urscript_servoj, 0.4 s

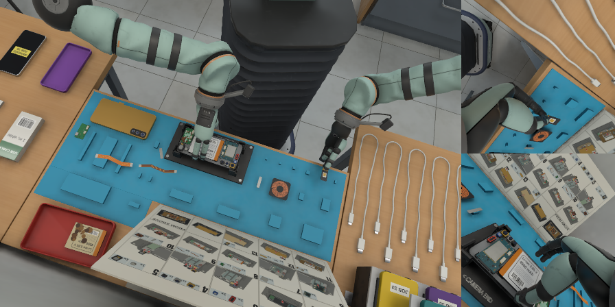R joints 44 62 -81 129 44 -105 143, 361 -234 57, 2 -3 -100, 93 -37 3, 64, tips 13 1 105, 18 77 106, 3 77 106. L joints 69 39 -117 109 0 -61 -43, 431 65 40, 86 -51 -6, 9 4 99, 0, tips 14 -35 104, 15 -44 105, 5 -38 52. Torso joints 302. Base. Camera 647 -244 724, -36 10 -93, 7 99 8
servoj([0.7615, 1.0738, -1.4067, 2.2585, 0.7711, -1.8352, 2.4982]) # right
rq_move(54) # right
set_thumb([0.013, 0.001, 0.105]) # right
set_index([0.018, 0.077, 0.106]) # right
set_middle([0.003, 0.077, 0.106]) # right
servoj([1.2084, 0.6782, -2.0426, 1.8992, -0.0062, -1.0578, -0.7545]) # left
rq_move(255) # left
set_thumb([0.014, -0.035, 0.104]) # left
set_index([0.015, -0.044, 0.105]) # left
set_middle([0.005, -0.038, 0.052]) # left
set_torso([0.302])
set_base([0.000, 0.000, 0.0000])

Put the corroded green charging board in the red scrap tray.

servoj([0.7619, 1.0750, -1.4040, 2.2638, 0.7765, -1.8416, 2.5003]) # right
rq_move(64) # right
set_thumb([0.013, -0.005, 0.104]) # right
set_index([0.015, 0.084, 0.105]) # right
set_middle([0.004, 0.052, 0.093]) # right
set_thumb([0.016, -0.043, 0.101]) # left
set_index([0.016, -0.034, 0.101]) # left
set_base([0.000, 0.000, 0.0004])
